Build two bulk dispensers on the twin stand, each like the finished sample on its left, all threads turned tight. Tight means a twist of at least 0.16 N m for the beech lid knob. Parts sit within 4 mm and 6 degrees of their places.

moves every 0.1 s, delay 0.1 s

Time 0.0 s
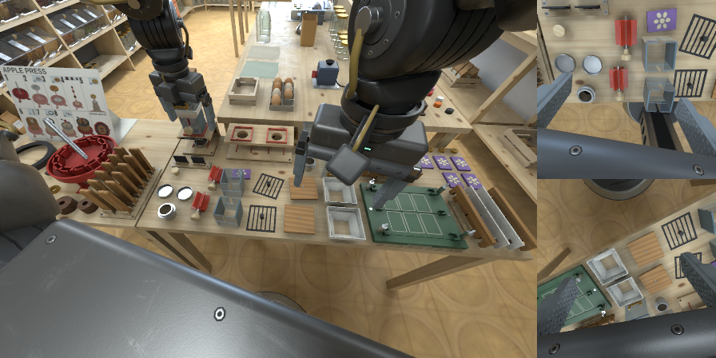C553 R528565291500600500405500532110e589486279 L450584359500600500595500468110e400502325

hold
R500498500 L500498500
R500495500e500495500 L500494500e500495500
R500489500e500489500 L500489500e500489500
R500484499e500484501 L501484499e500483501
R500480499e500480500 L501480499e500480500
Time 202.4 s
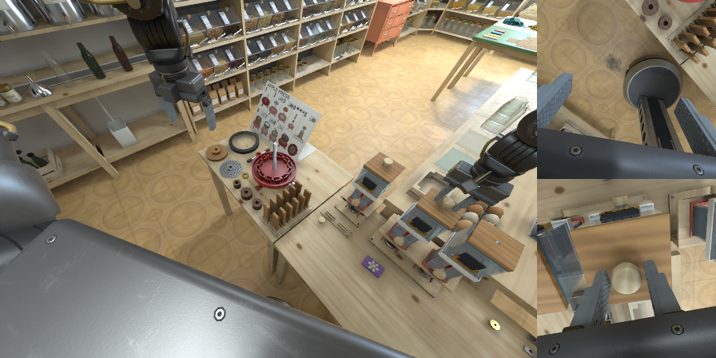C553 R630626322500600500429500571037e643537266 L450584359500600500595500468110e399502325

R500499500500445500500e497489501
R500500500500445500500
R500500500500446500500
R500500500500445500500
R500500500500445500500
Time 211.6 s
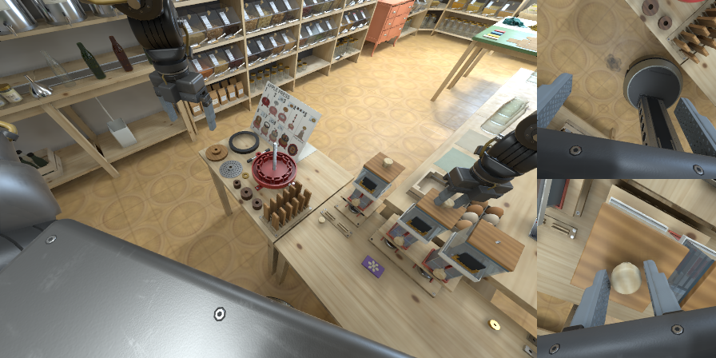C553 R630626322500600500599500490037e641531267 L450584359500600500595500468110e400502325

R500501500500445500500e500500500
R500500500500445500500e501501499
R500500499500446500500
R500499500500445500500e500503501
R500499500500444500500
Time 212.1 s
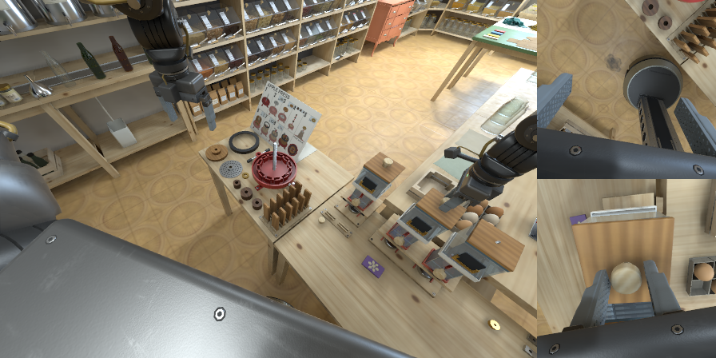C553 R630626322500600500560500580037e641531267 L450584359500600500595500468110e399502325

R500500499500457500500
R500500500500479500500
R500500500
hold
hold
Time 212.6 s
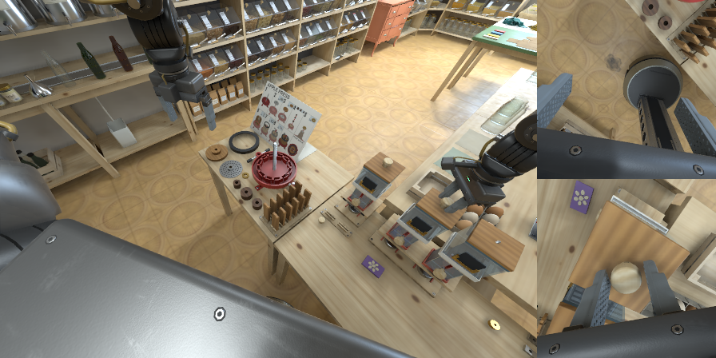C553 R630626322500600500515500599037e641530267 L450584359500600500595500468110e400502325

R500500500500500500484
hold
hold
hold
hold
R500500500500500500492
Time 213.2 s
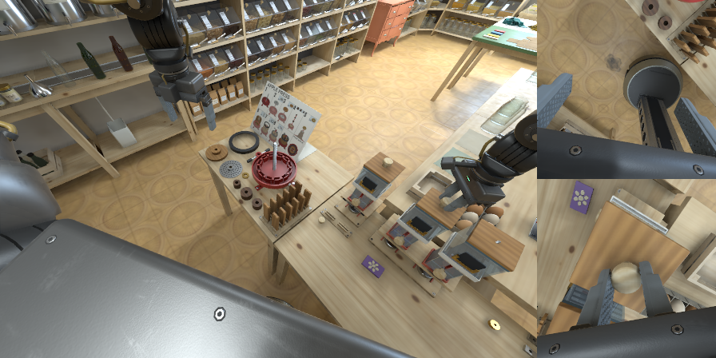C553 R630626322500600500515500599028e641530268 L450584359500600500595500468110e400502325

R500500500500504500500
R500501500500512500500
R500501499500525500500
R500501499500540500500
R500501500500550500500
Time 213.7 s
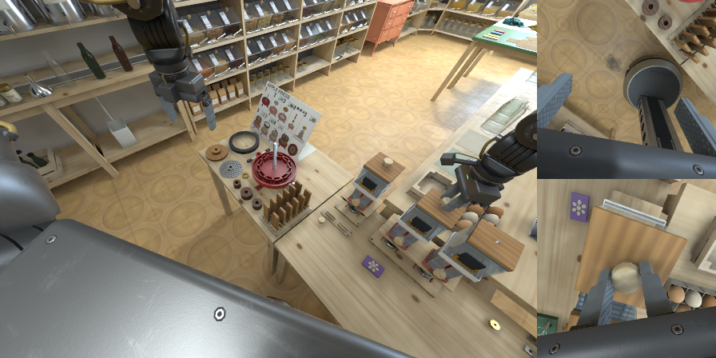C553 R630626322500600500541500591028e641532267 L450584359500600500595500468110e400502325

R500501500500553500500
R500501500500553500500
R500501500500554500500e502507499
R500501500500554500500e500499500
R500501500500553500500
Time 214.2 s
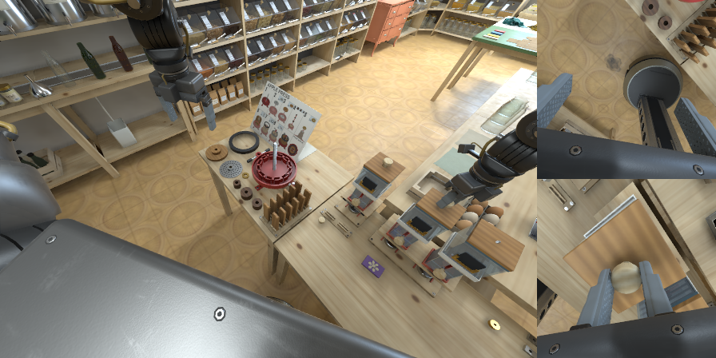C553 R630626322500600500599500516028e643536267 L450584359500600500595500468110e400502325

R500501500500553500500e500501500
R500501500500554500500e499499501
R500501501500553500500
R500501501500554500500e500499500
R500501500500554500500
